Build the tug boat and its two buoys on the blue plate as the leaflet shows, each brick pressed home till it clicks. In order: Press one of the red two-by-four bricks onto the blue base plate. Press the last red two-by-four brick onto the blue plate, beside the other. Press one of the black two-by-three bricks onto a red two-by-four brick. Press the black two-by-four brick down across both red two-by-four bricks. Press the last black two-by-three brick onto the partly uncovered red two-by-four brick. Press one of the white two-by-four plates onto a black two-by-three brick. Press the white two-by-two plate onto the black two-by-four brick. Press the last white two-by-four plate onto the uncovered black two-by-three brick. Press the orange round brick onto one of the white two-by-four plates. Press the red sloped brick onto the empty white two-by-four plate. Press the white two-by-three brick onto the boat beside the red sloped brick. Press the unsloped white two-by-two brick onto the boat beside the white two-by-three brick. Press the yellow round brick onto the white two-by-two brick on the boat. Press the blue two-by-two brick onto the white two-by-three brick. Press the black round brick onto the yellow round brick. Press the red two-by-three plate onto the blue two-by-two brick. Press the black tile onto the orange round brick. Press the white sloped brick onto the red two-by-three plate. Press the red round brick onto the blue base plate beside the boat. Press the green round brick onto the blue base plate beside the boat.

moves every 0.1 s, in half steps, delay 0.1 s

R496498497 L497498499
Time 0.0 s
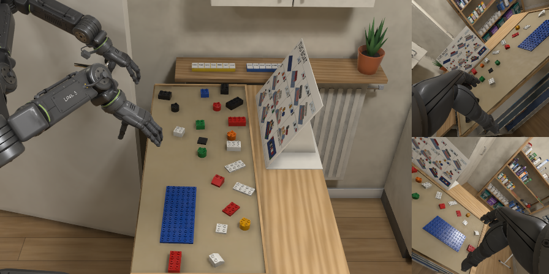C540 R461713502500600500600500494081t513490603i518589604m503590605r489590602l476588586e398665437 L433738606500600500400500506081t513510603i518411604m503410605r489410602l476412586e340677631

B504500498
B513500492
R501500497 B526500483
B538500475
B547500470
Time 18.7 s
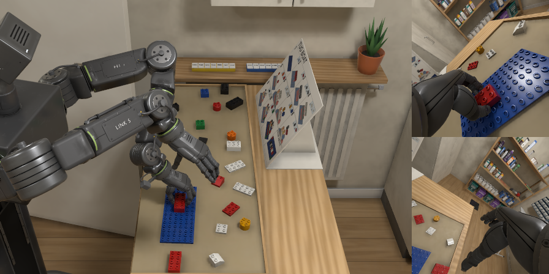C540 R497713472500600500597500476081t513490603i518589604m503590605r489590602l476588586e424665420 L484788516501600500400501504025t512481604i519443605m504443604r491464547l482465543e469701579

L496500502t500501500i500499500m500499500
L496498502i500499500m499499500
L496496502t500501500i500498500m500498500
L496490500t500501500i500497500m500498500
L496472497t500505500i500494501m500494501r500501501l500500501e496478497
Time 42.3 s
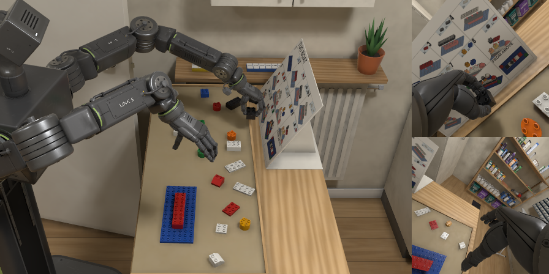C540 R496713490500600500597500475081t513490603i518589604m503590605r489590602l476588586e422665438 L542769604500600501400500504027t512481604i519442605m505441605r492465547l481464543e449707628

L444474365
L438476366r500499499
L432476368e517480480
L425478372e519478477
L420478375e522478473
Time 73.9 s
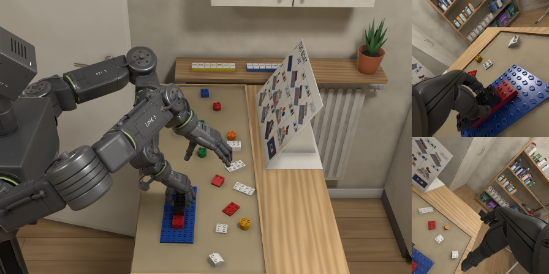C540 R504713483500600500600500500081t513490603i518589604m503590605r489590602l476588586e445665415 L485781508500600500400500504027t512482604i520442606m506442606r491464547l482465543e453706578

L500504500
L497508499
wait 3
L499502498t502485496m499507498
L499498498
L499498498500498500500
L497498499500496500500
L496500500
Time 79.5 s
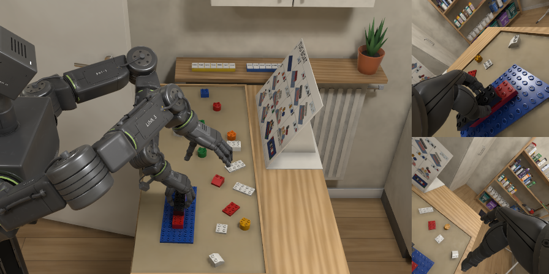C540 R504713483500600500600500500081t513490603i518589604m503590605r489590602l476588586e445665415 L484781508500600500400500503027t513482604i520442606m505442606r491464547l482465543e453706578

L498504501
L497506499
hold
hold
hold
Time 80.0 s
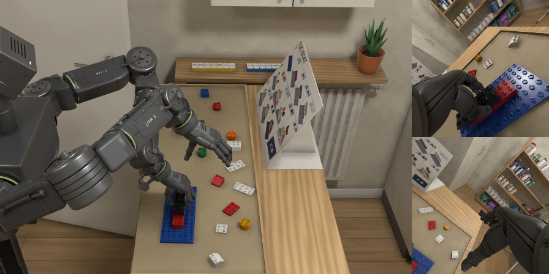C540 R504713483500600500600500500081t513490603i518589604m503590605r489590602l476588586e445665415 L484781508500600500400500503027t513482604i520442606m505442606r491464547l482465543e453707578

L498508501t503477493i499512496m499512495
L498514501t504468488i499517494m499516493
L498520501t504467487
L497524499t504466487m500516494
L497526499i497516495
L498526501
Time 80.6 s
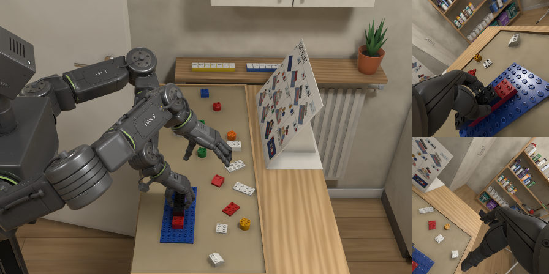C540 R504712483500600500600500500081t513490603i518589604m503590605r489590602l476588586e445665415 L484783508500600500400500503025t513481604i521443605m505443605r491464547l482465543e453708578

Lt503467487i497517494m499517493
hold
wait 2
L496510500t502482496i499508498m499508498
L496504500t500499500i500500501m500500501e503492496
L496500500t500501500i500499500m500499500e502496495
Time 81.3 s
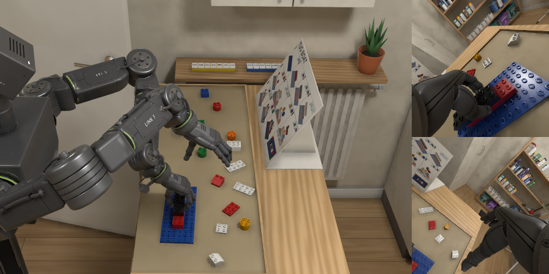C540 R504713483500600500600500500081t513490603i518589604m503590605r489590602l476588586e445665415 L484783508501600500400501503026t513482604i520444605m505444604r491464547l482465543e453708578

L497496499t500501500i500499500m500499500e501496497
L497492499t500501499i500498499m500499499e500494500
L498486501t500502500i500498500m500498500
L497468504500498500500t500507500i500492500m500491500r500500502l500501503
L497452513500496500500t500509500i500489500m500489500r500501503
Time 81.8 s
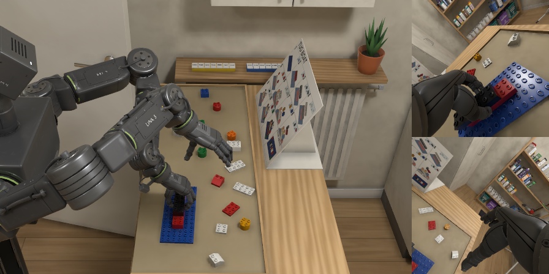C540 R504712483500600500600500500081t513490603i518589604m503590605r489590602l476588586e445665415 L484783508500600500400500503032t512485604i520440605m505441604r491464547l482465543e453707578

L501444545500486500500t500506500i500491500m500491500r500502506l500502505
L504448581500478500500e451472561
L506466616500470500500r500500503l500500502e433482580
L505484637500464500500r500500502l501500501e422492585
L505498646500462500500r500500502l501500501
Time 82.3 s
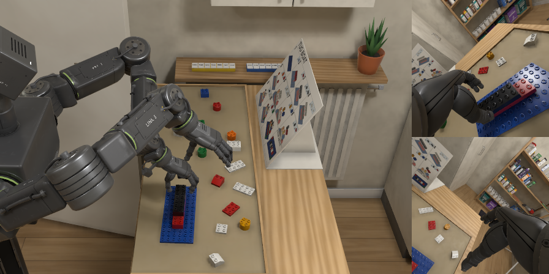C540 R504713483500600500600500500081t513490603i518589604m503590605r489590602l476588586e445665415 L485774519500600500400500493050t512492604i520430605m506430605r491466553l481467548e446702587

L503504649502460499500
L501506650503460501500l500500501
L496508650503460501500l500500501e407522564
L495508651503462501500e407520555
L491508649502462499500e406520549
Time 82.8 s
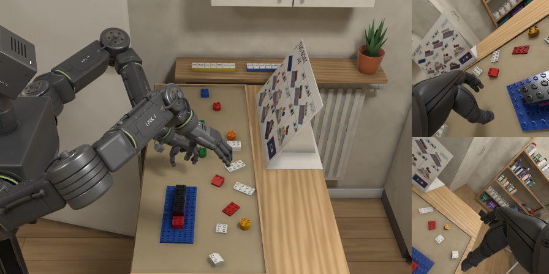C540 R504713483500600500600500500081t513490603i518589604m503590605r489590602l476588586e445665415 L486774549500600500406500467050t512493604i520430605m506430605r491466555l482467549e427705603

L488508650502462499500e407522541
L484506648500460500500
L482506649500460500500
L479506646502460499500
L475508648503460501500
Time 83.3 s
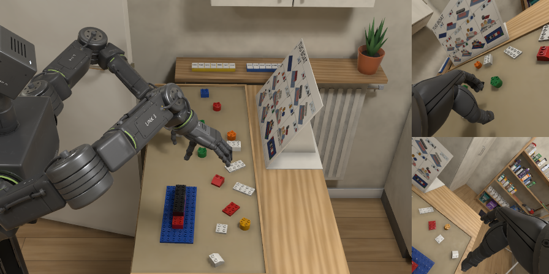C540 R504713483500600500600500500081t513490603i518589604m503590605r489590602l476588586e445665415 L484776580500600499418499443050t512493604i520430605m506430605r491466555l482467550e407709612

L470508646503460501500
L467508645503462501500
L464506644502462499500
L460506645502462499500
L457506644502460499500
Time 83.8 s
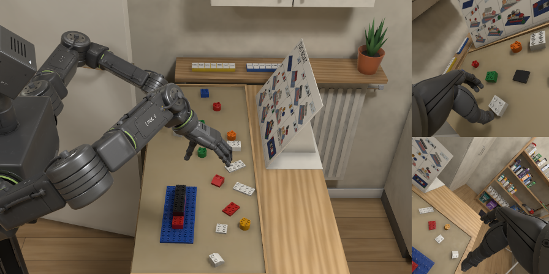C540 R504713483500600500600500500081t513490603i518589604m503590605r489590602l476588586e445665415 L479778610500600499437499423050t512493604i520430605m506430605r491466555l482467550e393714615

L454506643502460499500
L453506641503460501500
L449506641503460501500
L447506637503462501500
L449506628502464499500
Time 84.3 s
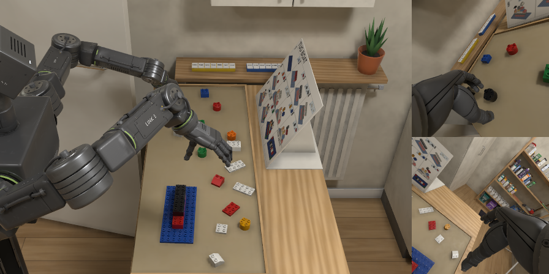C540 R504713483500600500600500500081t513490603i518589604m503590605r489590602l476588586e445665415 L470780639500600499460499408050t512493604i520430605m506430605r491466555l482467550e386716615

L452506612502468499500
L464512584502476499500
L477518555503484501500
L487514527
L494508510
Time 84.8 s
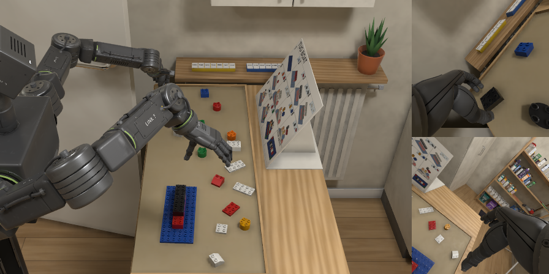C540 R504713483500600500600500500081t513490603i518589604m503590605r489590602l476588586e445665414 L461782660500600499480499402050t512493604i520430605m506430605r491466555l482467550e386716615

L498500501502498499500
L499498498
hold
hold
hold
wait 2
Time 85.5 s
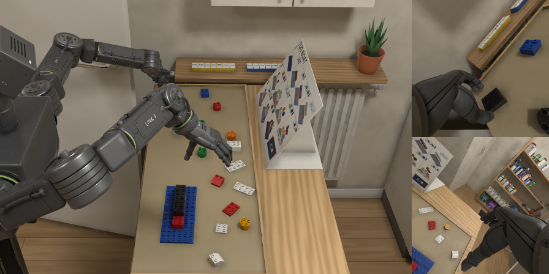C540 R504713483500600500600500500081t513490603i518589604m503590605r489590602l476588586e445665414 L461783662500600500482500402050t512493604i520430605m506430605r491466555l482467550e387716615

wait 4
L498512496t500494500i500506500m500505500
L498528496
L498532496
L498524496t500496500i500505500m500504500
Lt500496500i500505500m500504500
Lt500496500i500505500m500504500
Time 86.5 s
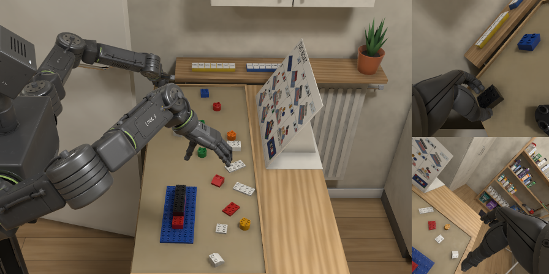C540 R504713483500600500600500500081t513490603i518589604m503590605r489590602l476588586e445665415 L461788662500600500482500402039t512487604i520435605m505434605r491466555l482467550e389715615

Lt500496500i500505500m500504500
L497498499t500496500i500504500m500504500
Lt500501500i499500500m500504500
L499494498i500499500m500504501
L500476496500502500500t500496499i500502499m499500500
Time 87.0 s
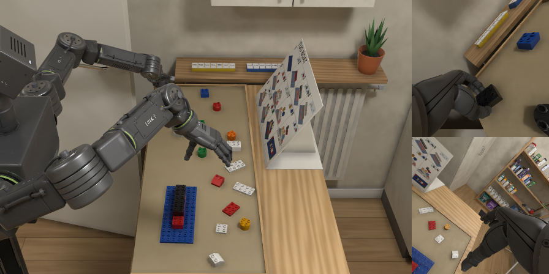C540 R504713483500600500600500500081t513490603i518589604m503590605r489590602l476588586e445665414 L461789662500600500482500402030t512483605i520441605m505441605r491466555l482467550e389715615

L503456487500504500500t501489498i500505499m500502499r500500499l500500499
L513442460500512500500t501483497i499508499m500504498r500500497l501500498
L524440429500518500500i499508499m500506498
L535452398500526500500i499509498m500507498l501499498
L544464380500530500500r500500498l501500498
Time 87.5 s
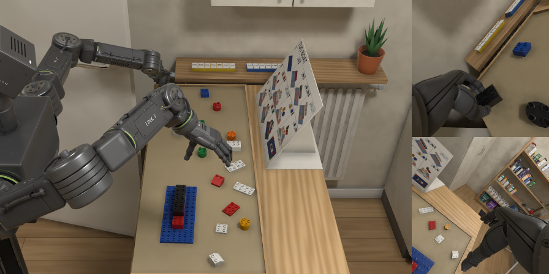C540 R504713483500600500600500500081t513490603i518589604m503590605r489590602l476588586e445665414 L463781657500600500477500403027t512481604i520442606m505441605r491466553l482467548e386715615

L548478370500534500500r500500498l500500498
L548486365500534500500t502485497r500500498l500500498
L544490363500534500500
L540490360498534501500r500500498l500500498
L539490356497534499500
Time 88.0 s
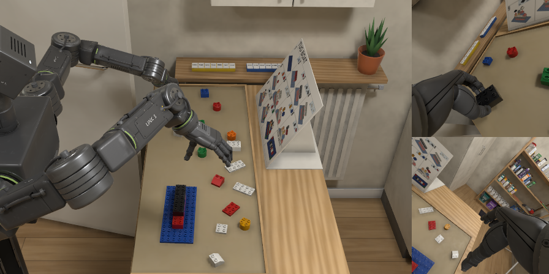C540 R504713483500600500600500500081t513490603i518589604m503590605r489590602l476588586e445665415 L472776632500600501456501410027t512482605i520442605m506442605r492466550l482467545e387715615

L534492356497536499500
L532492357498536501500r500499498l500499499
L530490357498536501500
Re502502504 L527490356498534501500e565488491
L522492356498534501500e571484488
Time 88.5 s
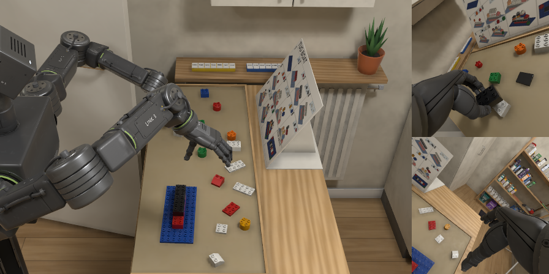C540 R504713483500600500600500500081t513490603i518589604m503590605r489590602l476588586e445665415 L480774604500600501436500424027t512482605i520442605m506442605r492466548l482466543e395714614

L518490356499534498500e575482484
L515490355500534500500e583476478
L513490356500534500500e589476472
L511490355498534501500e593478466
L509492356498534501500e593480461
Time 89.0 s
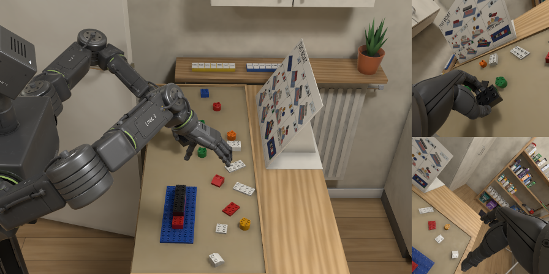C540 R504713483500600500600500500081t513490603i518589604m503590605r489590602l476588586e445665415 L484773575500600501419501441027t512482605i520442605m506442605r492465547l482466543e411710611

L506492355498534501500e597480452
L504492354497534499500e596478446
L501490353497534499500e598470434
L499492354497534499500e597458423
L497490355500536500500e595454413
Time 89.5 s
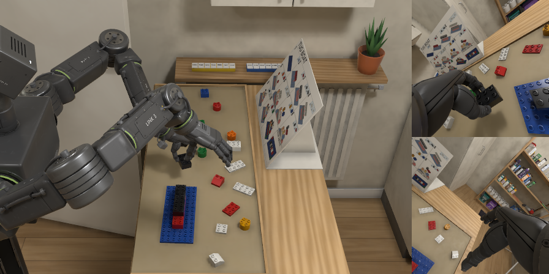C540 R504713483500600500600500500081t513490603i518589604m503590605r489590602l476588586e445664415 L486772546500600500408500461027t512482605i520442605m506442605r492465547l482466543e430705602

L496490356500534500500e591448401
L491490356500534500500e584458396
L491492356500534500500e576466394
L489494357498534501500e566462383
L489500369498532501500e554472391
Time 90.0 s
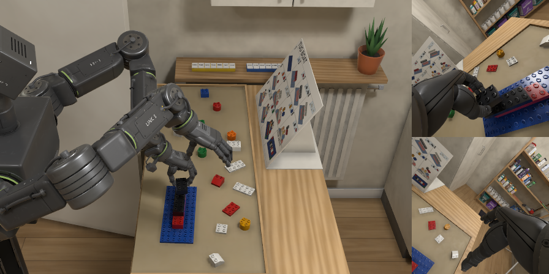C540 R504713483500600500600500500081t513490603i518589604m503590605r489590602l476588586e445664415 L485770517500600501401500484027t512482605i520442605m506442605r492465547l482466543e448696582

L489510387497528499500e544488406
L493522420499520498500
L495532455
L497526481
L497516495498502501500
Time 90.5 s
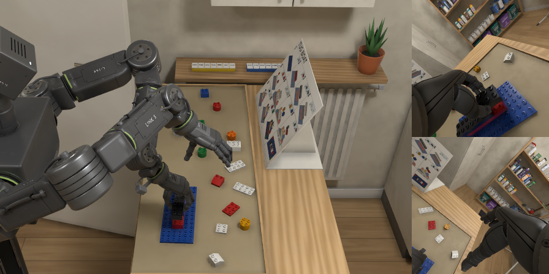C540 R504713483500600500600500500081t513490603i518589604m503590605r489590602l476588586e445664415 L484773496500600501400500502027t512482605i520442605m506442605r492465547l482466543e457694564

hold
hold
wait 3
L498498501
L499500503
hold
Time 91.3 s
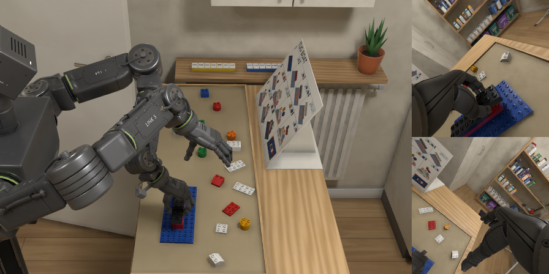C540 R504713483500600500600500500081t513490603i518589604m503590605r489590602l476588586e445664415 L484775495500600500400500503027t512482605i520442605m506442605r492465547l482466543e458696563

hold
hold
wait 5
L497498499500496500500
L497500499500494500500
L497510499500494500500
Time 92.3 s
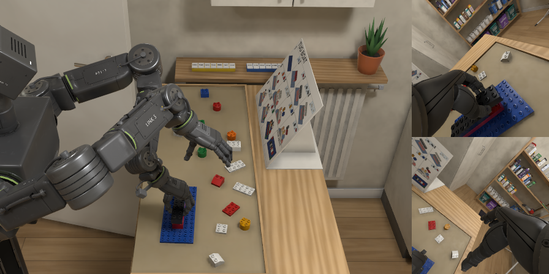C540 R504713483500600500600500500081t513490603i518589604m503590605r489590602l476588586e445664415 L484775496500600500400500502027t512482605i520442605m506442605r492465547l482466543e458696564

L497520499
L499524503
L498522505
L498518505
L498514505
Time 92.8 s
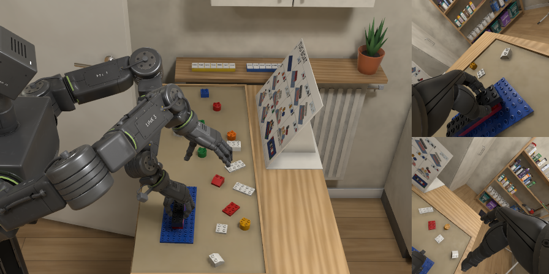C540 R504713483500600500600500500081t513490603i518589604m503590605r489590602l476588586e445664415 L484779496499600500400499500027t512482605i520442605m506442605r492465547l482466543e459698563

L497510504
L498508501
L497508499
L497508499e503500492
Le502498495
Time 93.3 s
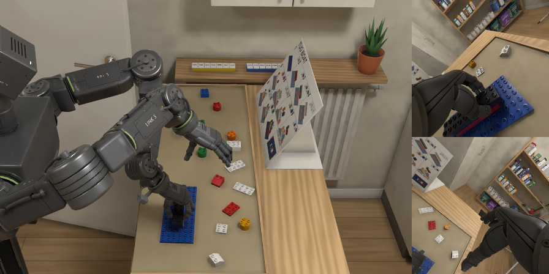C540 R504713483500600500600500500081t513490603i518589604m503590605r489590602l476588586e445664415 L484781497499600500400499500027t512482605i520443605m506442605r492465547l482466543e459700563

hold
hold
L497506499t503481495i498510497m499508497r500499500l500499500
L497508499t504471489i498515495m499513494
L497512499t505467487i498517494m499515494
L498516501t505466486i498518494m499516494
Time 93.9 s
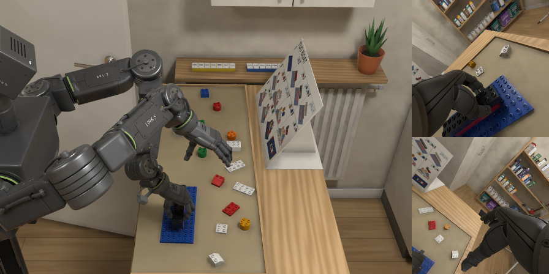C540 R504713483500600500600500500081t513490603i518589604m503590605r489590602l476588586e445664415 L484782497500600500400500500026t513481604i520443605m505442604r492465547l481465543e459700563

L498518501r500499499
L498518501500498500500
hold
hold
hold
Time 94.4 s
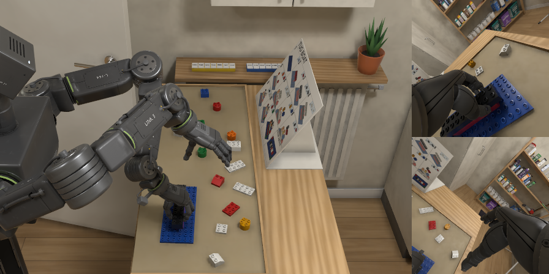C540 R504712483500600500600500500081t513490603i518589604m503590605r489590602l476588586e445664415 L484783497500600500400500499025t512481604i520443605m504443604r492464547l481465543e459701562

hold
L499508498t502482496i499509498m500508498
L499502498t500500501i500501500m500501500
L497500499t500501500i500499500m500499500
L497498499t500501500i500498500m500498500
L496492500t501500499i500497500m500497500
L496486500t501501499i500497500m500497500
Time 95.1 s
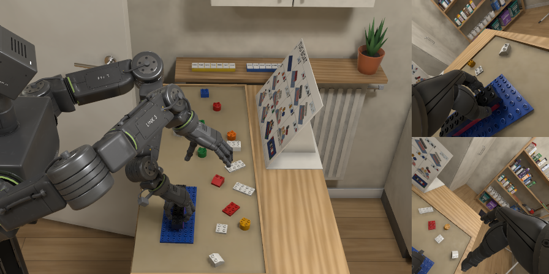C540 R504713483500600500600500500081t513490603i518589604m503590605r489590602l476588586e445665415 L484783497500600500400500499030t512484605i520442605m504441605r492464547l481465543e459701562

L498470501500502500500t501507499i500492500m500492500r500501503l500501502
L503456505500504500500t500509500i500490500m500490500
L517446525500514500500r500502506l501502504e475460540
L532450549500524500500t500503500m501496500r500500503l500500503e462458567
L546464573500534500500r500500503e450468586
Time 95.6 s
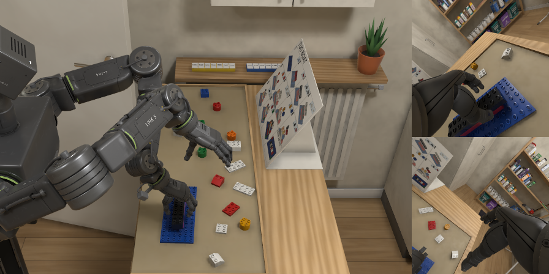C540 R504713483500600500600500500081t513490603i518589604m503590605r489590602l476588586e445664415 L485777497500600500400500501048t512492604i520431605m504431605r492465550l482466545e458697565

L557480588499540498500r500500502l500500501e443494599
L560494595499542498500r500501503l501501503e441520600
L563502596499542498500e443538595
L560506595500542500500l500500501e448540578
L557506590502540499500e455534561
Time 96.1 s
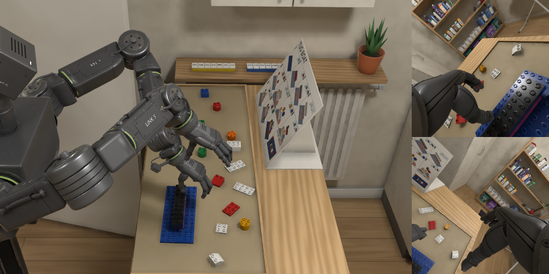C540 R504712483500600500600500500081t513490603i518589604m503590605r489590602l476588586e445665415 L496773514500600500404500528050t512492604i520430605m505430605r492466555l482467550e447696584

L550504575501534497500e466522542
L539502559501526497500l500501501e478520527
L523502536
hold
hold
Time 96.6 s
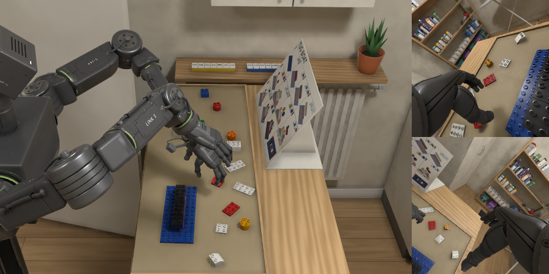C540 R504712483500600500600500500081t513490603i518589604m503590605r489590602l476588586e445664415 L506774529500600500412500548050t512492604i520430605m505430605r492466555l482467550e440701593

hold
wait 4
L495498496
hold
hold
hold
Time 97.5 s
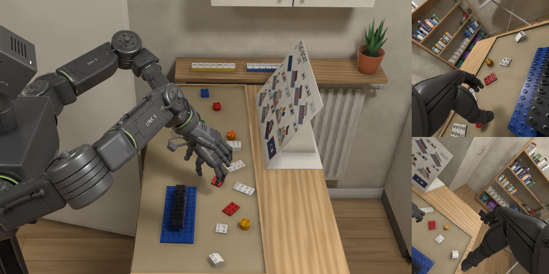C540 R504713483500600500600500500081t513490603i518589604m503590605r489590602l476588586e445664415 L506774529500600500413500549050t512492604i520430605m505430605r492466555l482468550e440701593

hold
Lt500500501i499498501
Lt500504501i498494501m499511496
Lt500511501i495488500m499527483
Lt500515499i495486499m499531468
Lt501514498i495488498m500521465
Lt500508498i498493498
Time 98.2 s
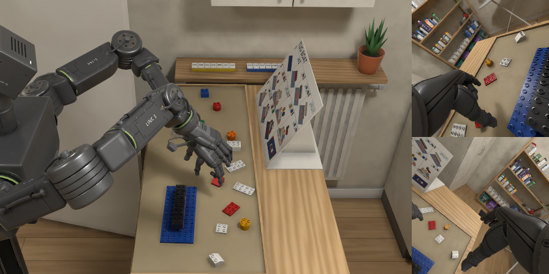C540 R504713483500600500600500500081t513490603i518589604m503590605r489590602l476588586e445664415 L506774529500600500413500549054t512505605i515415605m504460580r492466555l482468550e440701593

Lt500504499i498497499m501502492
Lm501500496
hold
hold
L508494512500506500500t501491500i500506501
L518492527500514500500t501487496i500511498e493508508
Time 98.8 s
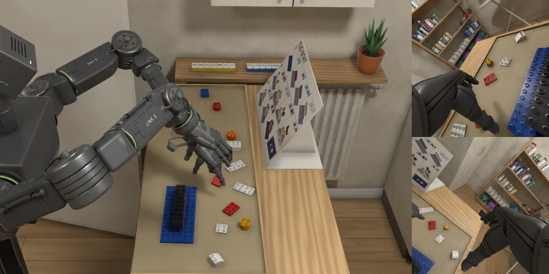C540 R504713483500600500600500500081t513490603i518589604m503590605r489590602l476588586e445664415 L506774529500600500413500549061t512511603i513411604m506463563r492466555l482468550e440701593

L533500551500524500500t500485490i500511495e492522511
L545510569500532500500t500487487i500511488
L556522586500538500500t499493492i500511489
L564524593499544498500t499495499i500506499m500500499l501499499
L566526597499546498500t500501499i500500498
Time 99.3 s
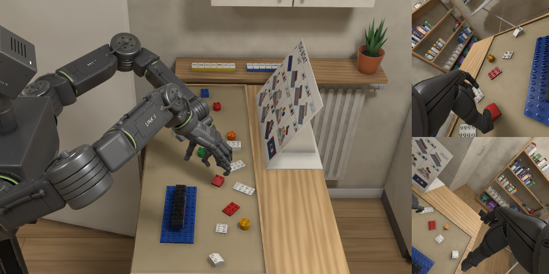C540 R504713483500600500600500500081t513490603i518589604m503590605r489590602l476588586e445664415 L513775539499600501422499562032t513491592i513430594m506463563r492466555l482468550e438705595

L565528595499546498500t500499500i500500499
L558534587499542498500t500491498i501509495m500500499r500500499l500500499
L549540574499536498500t500500499i500500498m500500501r499500500l500501500
L530544550499526498500t500497498i500502498
L516540526t500503499i499497500r500500501l500500501
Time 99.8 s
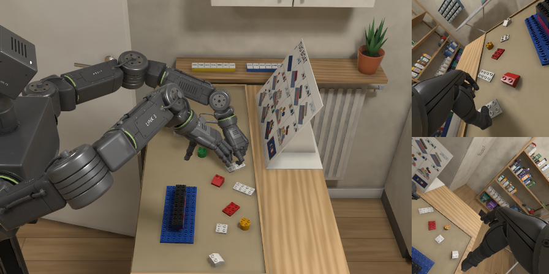C540 R504713483500600500600500500081t513490603i518589604m503590605r489590602l476588586e445664415 L526782558499600500444500583023t513485592i513436591m506463562r492466555l482467549e444719589

L503528510i500499500
L499514503
hold
hold
hold
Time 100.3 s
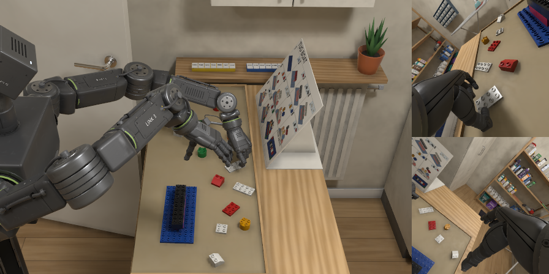C540 R504713483500600500600500500081t513490603i518589604m503590605r489590602l476588586e445664415 L528788562499600499449500586027t513488591i513433591m506463563r492466556l482467550e447724585

hold
hold
hold
L497496499
hold
hold
L498496496
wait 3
L497516495
L498532492
